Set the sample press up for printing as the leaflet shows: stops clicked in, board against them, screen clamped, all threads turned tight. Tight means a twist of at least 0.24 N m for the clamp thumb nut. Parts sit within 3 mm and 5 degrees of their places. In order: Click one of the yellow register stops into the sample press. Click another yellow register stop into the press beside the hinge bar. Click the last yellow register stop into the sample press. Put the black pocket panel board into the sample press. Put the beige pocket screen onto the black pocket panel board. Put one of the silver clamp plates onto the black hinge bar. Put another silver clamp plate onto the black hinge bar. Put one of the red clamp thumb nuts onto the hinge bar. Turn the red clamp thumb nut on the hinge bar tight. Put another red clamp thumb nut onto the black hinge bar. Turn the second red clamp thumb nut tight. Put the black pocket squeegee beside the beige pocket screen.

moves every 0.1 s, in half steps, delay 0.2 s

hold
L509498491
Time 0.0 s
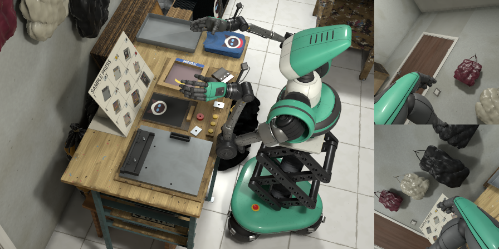C551 R528830659443483420418504557096t515488623i521606624m504606625r487607622l472604602e648880695 L512796540412510547546543577096t515512623i521394624m504394625r487393622l472396602e556887530

L513498489
hold
hold
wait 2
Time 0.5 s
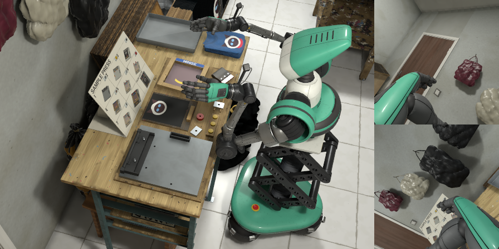C551 R528830659443483420418504557096t515488623i521606624m504606625r487607622l472604602e648880695 L514796538412510547546543577096t515512623i521394624m504394625r487393622l472396602e556887530

R502496498498500500500
R504490498494498500500
R506484496486494501500
R508478495480492502500e500498500
R510472495474490502500e500496502
R514464495466486503500e498498502
R516458497460484503500e498500500
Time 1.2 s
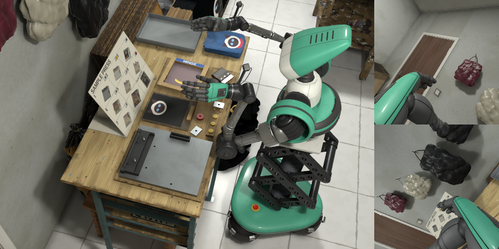C551 R530826658447473420416510553096t515488623i521606624m504606625r487607622l472604602e648880695 L513796538412510547546543577096t515512623i521394624m504394625r487393622l472396602e556887530

R518450499454482502500e496500500
R520444502446480502500e496498500
R523442508440476501500e496500500
R523440516436474499500e496500498
R524440522432472499500e494502498
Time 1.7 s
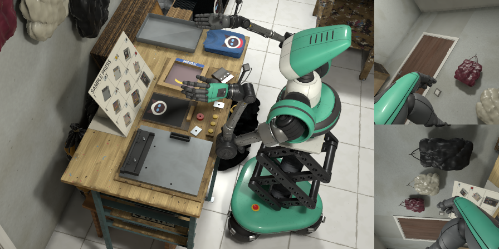C551 R534814658459444428409524534096t515488623i521606624m504606625r487607622l472604602e647880695 L514796538412510547546543577096t515512623i521394624m504394625r487393622l472396602e556887530

R522440530426470498500e494502498
R519446539421466496500e494500498
R516450545419464496500
R512460551415464493500
R508470554413460491500
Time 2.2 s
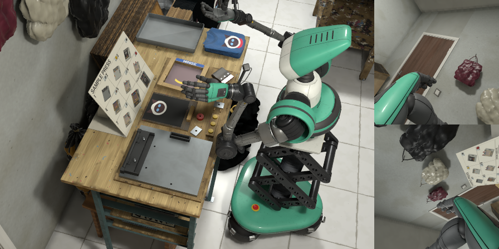C551 R541795669473407475407532482096t515488623i521606624m504606625r487607622l472604602e646879695 L513796538412510547546543577096t515512623i521394624m504394625r487393622l472396602e556887530

R502480554411458489500
R494492551409458487500e492502499
R488504545409456485500e490502497
R483516537408454483500e490502497
R480524526410454479500e492500499
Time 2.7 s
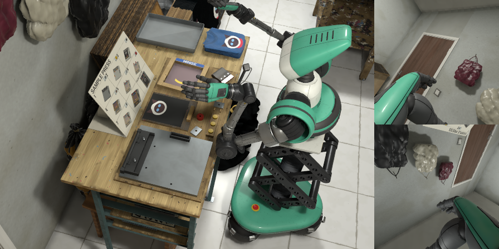C551 R541790684463413533423508436096t515488623i521606624m504606625r487607622l472604602e645879695 L514796538412510547546543577096t515512623i521394624m504394625r487393622l472396602e556887530

R479532514410452477500
R480534502410450477500
R485532493408450477500e494500498
R493528487410450479500e492502497
R495536482416454475500e498498500
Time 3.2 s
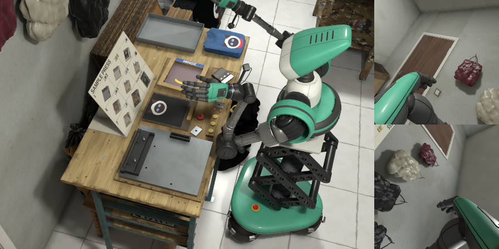C551 R534801690425475561456451425096t515488623i521606624m504606625r487607622l472604602e643878695 L514796538412510547546543577096t515512623i521394624m504394625r487393622l472396602e556887530

R489566491430466457500e511486509
R490602505453480440500e526472518
R501628512470488428500e536466521
R519634511476490426500
R539624505480490427500
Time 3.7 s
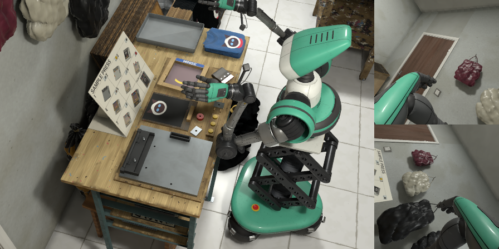C551 R532818687412533536453426452096t515488623i521606624m504606625r487607622l472604602e645876696 L514796538412510547546543577096t515512623i521394624m504394625r487393622l472396602e556887530

R552610498482490431500
R562592495483488435500e531464514
R568576493483488441500e529464512
R570560492486488447500e525468508
R567548491486488455500e520474504
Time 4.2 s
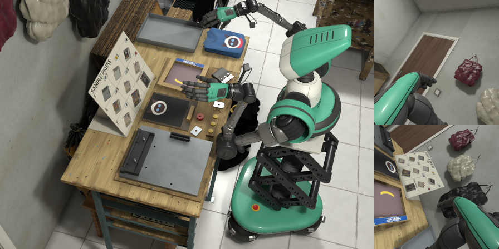C551 R545853687453587516418464456096t515488623i521606624m504606625r487607622l472604602e655867701 L514796538412510547546543577096t515512623i521394624m504394625r487393622l472396602e556887530

R563536491487488461500e518476505
R557526491489490465500e516480505
R548518494492492473500
R538510495492494479500 L500498500
R530508496493494485500
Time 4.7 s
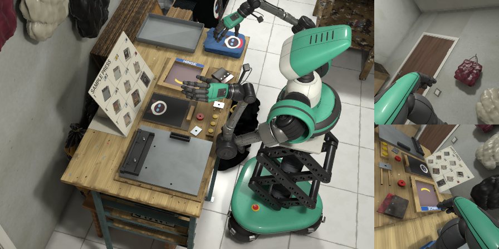C551 R564864684487599502414490449096t515488623i521606624m504606625r487607622l472604602e661860702 L514796538412510547546543577096t515512623i521394624m504394625r487393622l472396602e556887530

R518504497495496490500
R508502499
R502498500500500498500
hold
hold
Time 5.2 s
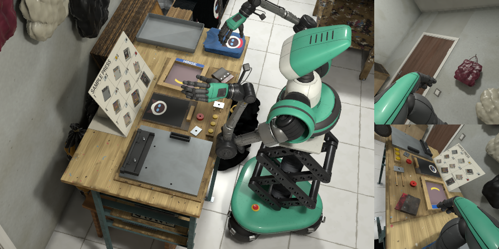C551 R569866683497600498416496447096t515488623i521606624m504606625r487607622l472604602e663858703 L514796538412510547546543577096t515512623i521394624m504394625r487393622l472396602e556887530

hold
R500500500 B500502500
B499507501
B497513502
B495520503
B494527504
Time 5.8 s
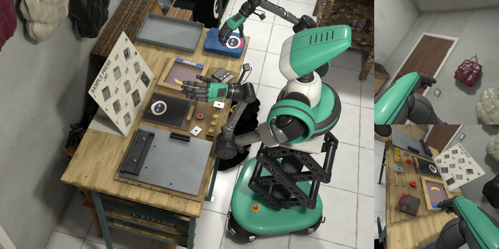C551 R569866682497600498416496447096t515488623i521606624m504606625r487607622l472604602e662858701 L513796538412510547546544577096t515512623i521394624m504394625r487393622l472396602e555887529

B493533504
B492538505
B491543506
B490548507
B488552507
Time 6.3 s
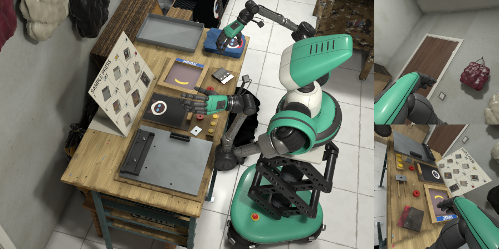C551 R565866665497600498416496445096t515488623i521606624m504606625r487607622l472604602e658858686 L512796520411510545545543578096t515512623i521394624m504394625r487393622l472396602e554887512

B488555508
B488557508
B487558508
B487559508
B487558508
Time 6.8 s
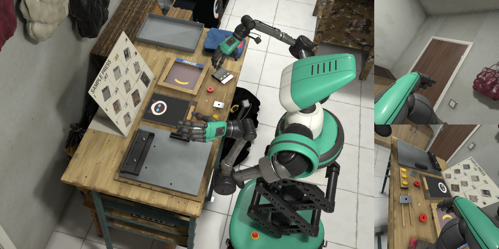C551 R559866635497600498418496443096t515488623i521606624m504606625r487607622l472604602e651858658 L509796488410510543543543579096t515512623i521394624m504394625r487393622l472396602e552887481

B488557508
B488555508
B489553507
B489549507
B490544506
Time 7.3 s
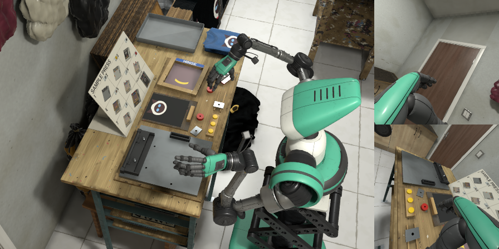C551 R553866601497600498420496441096t515488623i521606624m504606625r487607622l472604602e644858627 L508796452409510540540543581096t515512623i521394624m504394625r487393622l472396602e550887448

B491539506
B493534505
B494528504
B496522503
B497515502
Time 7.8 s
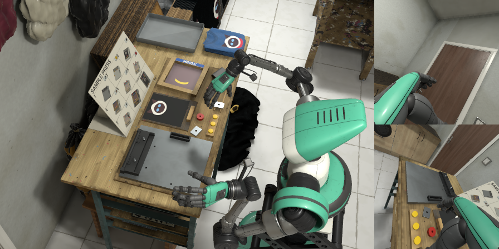C551 R549866577497600498421497439096t515488623i521606624m504606625r487607622l472604602e640858604 L507796428408510538539543581096t515512623i521394624m504394625r487393622l472396602e550887422

B498508501
hold
hold
hold
hold
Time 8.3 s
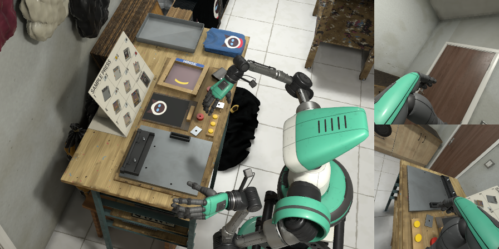C551 R548866568497600498421497438096t515488623i521606624m504606625r487607622l472604602e639858597 L507796418408510538538543582096t515512623i521394624m504394625r487393622l472396602e550887415

hold
hold
hold
hold
R500482500
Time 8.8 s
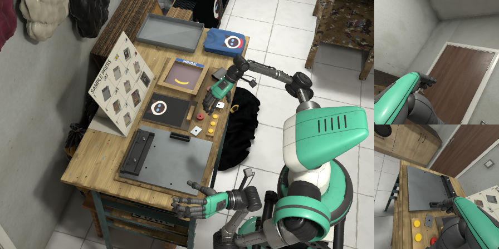C551 R548866568497600498421496438096t515488623i521606624m504606625r487607622l472604602e639858597 L507796418408510538538543582096t515512623i521394624m504394625r487393622l472396602e550887415

R500466500
R500462498
R500468498
R500482500
hold
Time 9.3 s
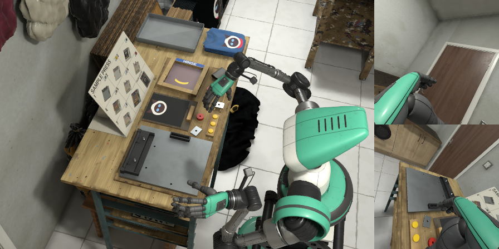C551 R548860568497600498421496438096t515488623i521606624m504606625r487607622l472604602e635858597 L507796419408510538538543582096t515512623i521394624m504394625r487393622l472396602e550887415

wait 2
Rm500499500
Ri498500500m500485500r500492501l500498501
Ri496500500m500453485r500462496l502480507
Ri495500500m501445465r502437471l505449498
Rm502459453r502447450l507439471
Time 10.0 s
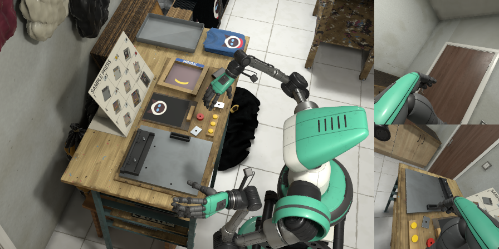C551 R548858568497600498421496438096t515488623i521606624m504605625r487607622l472604602e634858597 L507796419408510538538543582096t515512623i521394624m504394625r487393622l472396602e550887415

Ri498500500m502483465r502475452l505460452
Rr501496474l502486464
Rl500500483
Rr500500498
R498494498t500505501i500495501r500500498l500501497
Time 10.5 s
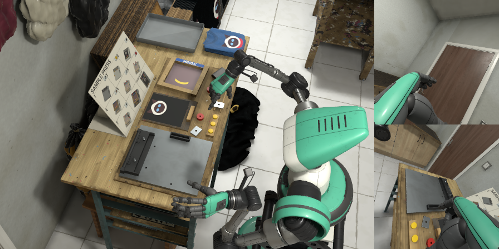C551 R548858568497600498421496438072t515488623i515605624m506544576r490540569l479538565e634858597 L507796419408510538538543582096t515512623i521394624m504394625r487393622l472396602e550887415

R491486493t500511502i500489502
R485508487t500512501i500488501
R478556482t500511499i500487495
R474592480t500510494i500489490l501500500
R474602480t500511487i501488483
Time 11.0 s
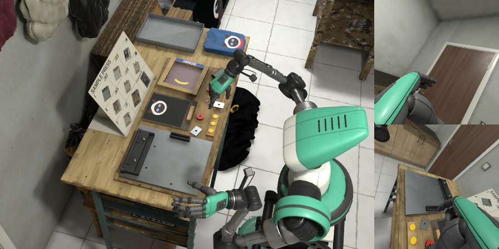C551 R546858567497600498421496438056t515498625i515595626m506543575r490540566l478539560e631859597 L507796419408510538538543582096t515512623i521394624m504394625r487393622l472396602e550887415

R476602480t501511484i501490487
R480598481t501509488i501490493
R485586485t501511493i500497498
R491570493t499503498i500495500
R498548498t500504499
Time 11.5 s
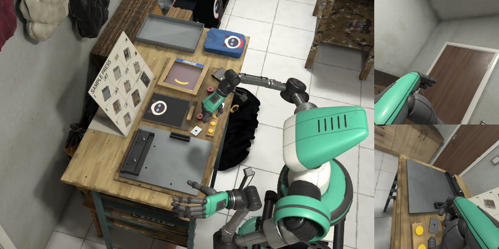C551 R540884562498600498421497438029t517515609i517575608m506543575r490540566l479539560e634866595 L507796419408510538538543582096t515512623i521394624m504394625r487393622l472396602e550887415

R500520500t500502500
hold
Rt500499500i500498499m500500499
R500500500t500504499i501495498m500500497r500501498l500500498
R502510500t500501500i500501500m500500499r500501500l500500499
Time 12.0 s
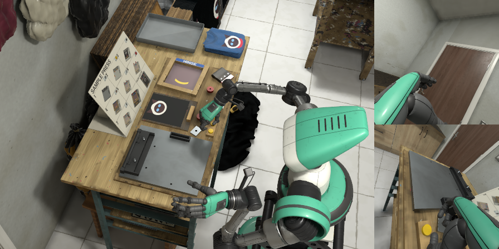C551 R538895561497600498421497439020t516522606i517570608m506543575r490540566l479539560e636869594 L507796419408510538538543582096t515512623i521394624m504394625r487393622l472396602e550887415

R504528500500498500500m500500501r500500501l500500501
R504538500l500500501
R504536502i500501500
R502530502
R502526500
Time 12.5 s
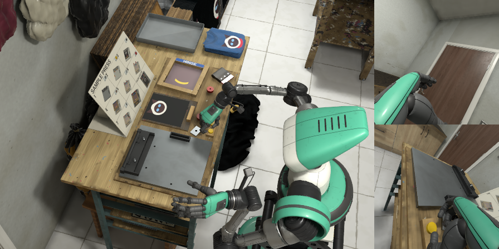C551 R539899561497600498422496438019t516523606i517571608m506543574r490540566l479539560e637870594 L507796419408510538538543582096t515512623i521394624m504394625r487393622l472396602e550887415

R500518500t501505500i500495500
R500518498t501504501
R500518498
Ri500496501
Ri500496501
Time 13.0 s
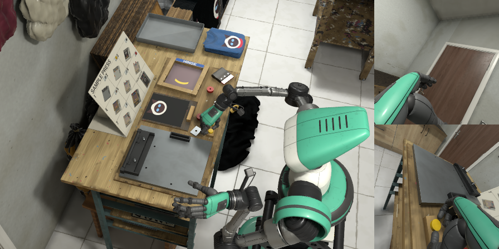C551 R539903561497600498422496438016t516524605i517567607m506543574r490540566l478539560e638870594 L508796418408510538538543582096t515512623i521394624m504394625r487393622l472396602e550887415

Rt501503502i500496501
R500518500t501501502i500496501
Rt501498502i501496501
Rt501500501i500500501
Rt501503500i500498499m500500498r500500498l500500499
Rt501506499i501496498m500500497r500500497l501500497
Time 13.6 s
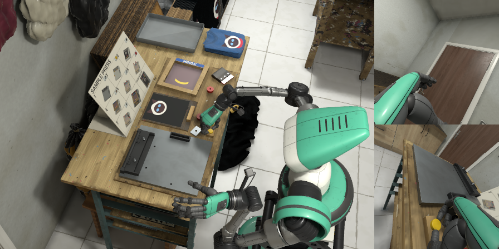C551 R539903561497600498422496438011t517526605i518562607m506543574r490540566l478539560e638870594 L508796418408510538538543582096t515512623i521394624m504394625r487393622l472396602e550887415

R500518498t500502500i500497499m500500499r500500499l500500499
Rt500498500i500499500m500500502r500500502l500500501
Rt500496501i500500501r500500502
Rt500496501i500501501
Rt500496501i500503501
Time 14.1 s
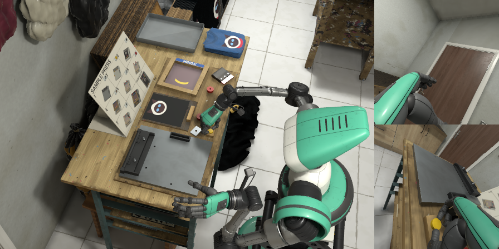C551 R539903561497600498422496438010t517527604i518563606m506543574r490540566l478539559e639870594 L508796419408510538538543582096t515512623i521394624m504394625r487393622l472396602e550887415

Rt500496501i500504501
Rt499495502i499506502
Rt500494503
R500504500t501493503i499505502
R500484502
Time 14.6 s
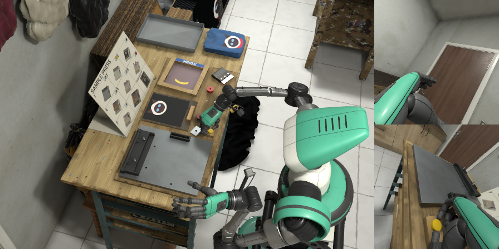C551 R539903561497600498422496438014t516525604i518565606m506543575r490540566l478539559e638871594 L508796418408510538538543582096t515512623i521394624m504394625r487393622l472396602e550887415

R500466502t501494501
R500454500t500499500i500502500e496482506
R502464498t500503500e496484504
Rt500505500e498494502
R500496500
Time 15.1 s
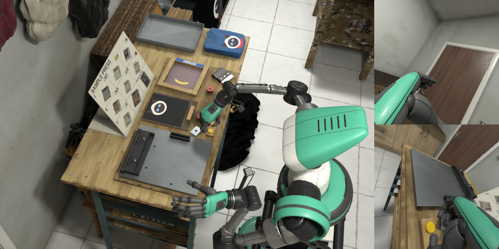C551 R539897561497600498422497438023t516519606i517570608m506543575r490540566l478539559e637869595 L507796419408510538538543582096t515512623i521394624m504394625r487393622l472396602e550887415

Ri499500500
hold
hold
R500500498
hold
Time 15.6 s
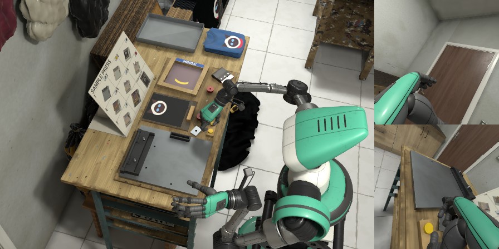C551 R539895561497600498422496438019t517523606i517571608m506543575r490540566l478539559e637868595 L507796419408510538538543582096t515512623i521394624m504394625r487393622l472396602e550887415

hold
hold
R500524500
R500546500
R500548500
R500534500t500502500i500497500
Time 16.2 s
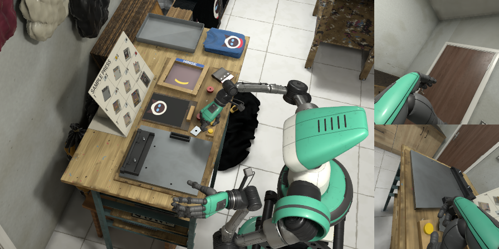C551 R539896561497600498422496438019t517523606i517571608m506543575r490540566l478539559e637868595 L507796419408510538538543582096t515512623i521394624m504394625r487393622l472396602e550887415

R502520500t501504500i501495500
R502518500
Ri500496501
Ri500496501
Rt501503502i500496501
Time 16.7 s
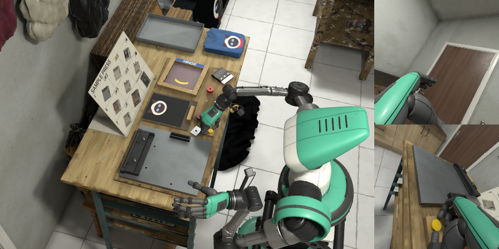C551 R539903561497600498422496438015t516525605i518567607m506543575r490540566l478539559e638870594 L508796418408510538538543582096t515512623i521394624m504394625r487393622l472396602e550887415

Rt500498502i500496501
R500516500500500500500i500496501
Ri500496501
Rt501499502i500501501
Rt501502501i500499500m500500499r500500499
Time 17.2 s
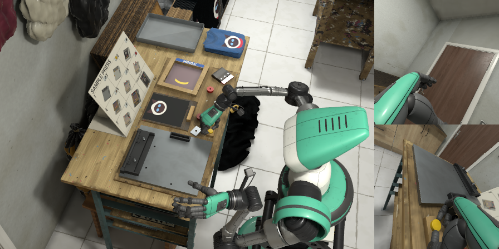C551 R539903561497600498422496438012t516525605i518562607m506543575r490540566l478539559e638870594 L508796418408510538538543582096t515512623i521394624m504394625r487393622l472396602e550887415

Rt501503500m500500498l501500499
Rt500500501m500500499l500500499
Rt500498500i500499500m500500501r500500501l500500501
Rt500496501i500501500r500500501l500500501
R500516500t500496502i500502501
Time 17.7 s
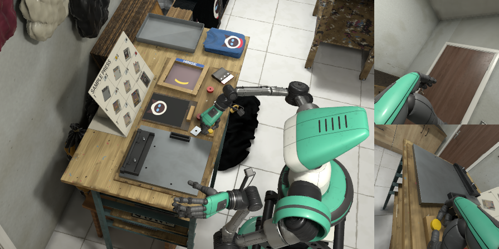C551 R539903561496600498422496438011t516527605i518562607m506543573r490540565l479539559e639870594 L508796418408510538538543582096t515512623i521394624m504394625r487393622l472396602e550887415

Rt499496501i499503501
Rt499495502i499504502
Rt499494502i499504502
Rt500493502i499504502
Rt501492502i499504502
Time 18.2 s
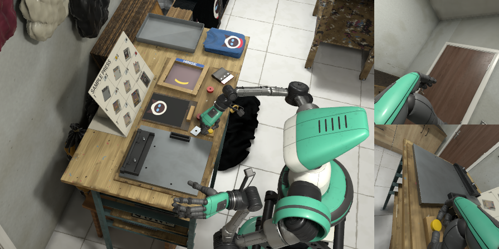C551 R539903561496600498422496438013t515525604i518563606m507543575r490540566l478539560e639870594 L508796418408510538538543582096t515512623i521394624m504394625r487393622l472396602e550887415

R500512504t501491502
R500494504i499504502
R500474504t501491501
R500460502t502497500i500501500
R502458500t501503499i500503499
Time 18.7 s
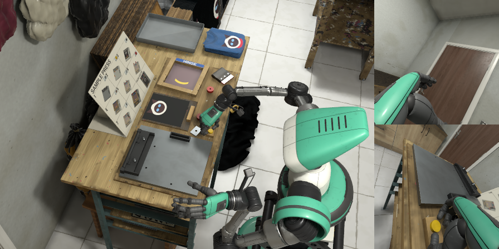C551 R539903561497600499422497438021t516519606i517567608m507544575r490540566l478539560e638870594 L507796418408510538538543582096t515512623i521394624m504394625r487393622l472396602e550887415

R502472498t501506499i500502499
Rt500506500
hold
hold
hold
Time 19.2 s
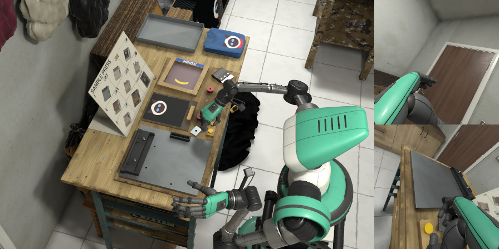C551 R539895561497600498422496438022t517520606i517570607m507543575r490540566l478539560e637868595 L507796418408510538538543582096t515512623i521394624m504394625r487393622l472396602e550887415

R500500498
hold
hold
hold
R500524500
R500546500
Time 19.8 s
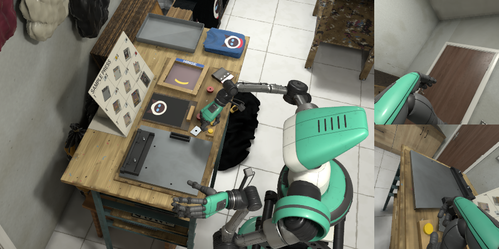C551 R539895561497600498422496438019t517523607i517570607m507544575r490540566l478539560e637868595 L507796419408510538538543582096t515512623i521394624m504394625r487393622l472396602e550887415

R502548500
R502536500t500501500i500497500
R500522500t500504500i500495500
R500518500
Ri501496501
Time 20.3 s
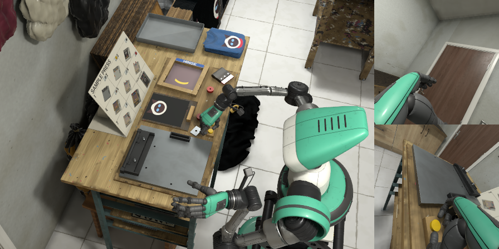C551 R539903561497600498422496438018t517523605i517569607m507543575r490540566l478539560e639870594 L507796419408510538538543582096t515512623i521394624m504394625r487393622l472396602e550887415

Rt501503502i500496501
Rt501503502i500496501
Rt501504502i500496501
Rt500499501i500496501
Rt501500501i500499500m500500499
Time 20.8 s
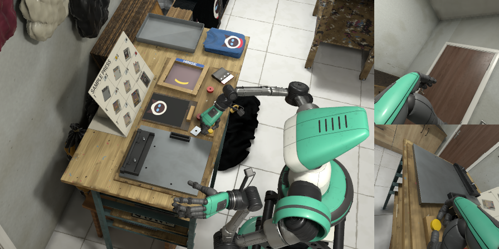C551 R539903561496600499422496438012t517526605i518563607m507543575r490540566l478539560e639870594 L508796418408510538538543582096t515512623i521394624m504394625r487393622l472396602e550887415

Rt501503500i501497499m500500497r500501498l501500498
Rt501506499i501495498r500500497
Rt501504500i501496499r500500498
Rt500500499i500498500m500500501r500500501l500500501
Rt500497500i500499500m500500502r500500502
Rt499496500i499501500
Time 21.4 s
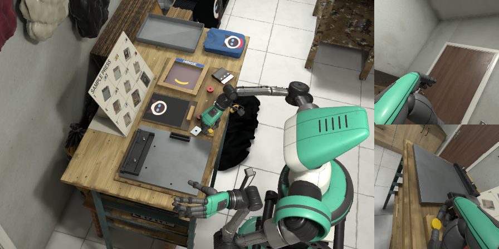C551 R539903561496600499422496438010t517529605i518563607m507544572r490540564l479539558e639870594 L508796419408510538538543582096t515512623i521394624m504394625r487393622l472396602e550887415

Rt499496501i499502501l500500501
Rt499496501i499504501
Rt499496502i499505502
Rt500495502i499506501
R500512502t500495502i499505501
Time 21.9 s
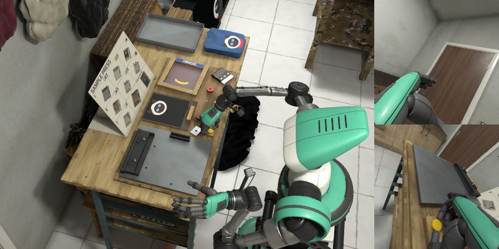C551 R539904561496600498422496438013t516525603i518562606m507543574r490540566l479539560e639870594 L508796418408510538538543582096t515512623i521394624m504394625r487393622l472396602e550887415

R500494502t500494502i499504501
R500474502t501494502
R498458502
R500456500t501502500i500502500
R502472498t501504500
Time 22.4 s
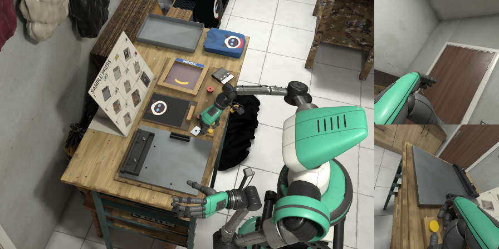C551 R539900561497600498422497438022t516519606i517569607m507544574r490540566l479539560e638869594 L507796419408510538538543582096t515512623i521394624m504394625r487393622l472396602e550887415

Rt500504500
Rm500500501
hold
hold
Ri500500501
hold
R498500500
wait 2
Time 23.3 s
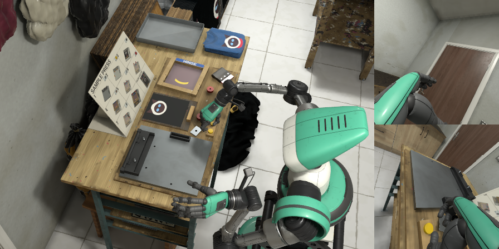C551 R539895561497600498422496438019t517524606i517571608m507543575r490540566l479539560e637868595 L507796419408510538538543582096t515512623i521394624m504394625r487393622l472396602e550887415

hold
R502524500
R502546500
R502548500
R500534500t501502501i500497500
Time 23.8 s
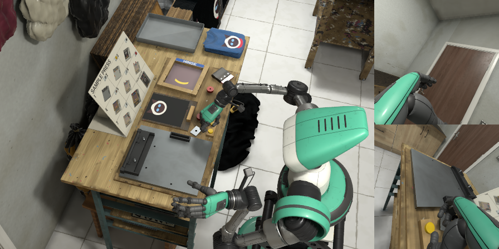C551 R539899561497600498422496438019t516524606i517571608m507543575r490540566l479539560e637869595 L507796419408510538538543582096t515512623i521394624m504394625r487393622l472396602e550887415

R500520500t501504501i500495500
R500518500500500498500t501504501
Ri501495500
Ri500495500
Rt501503501
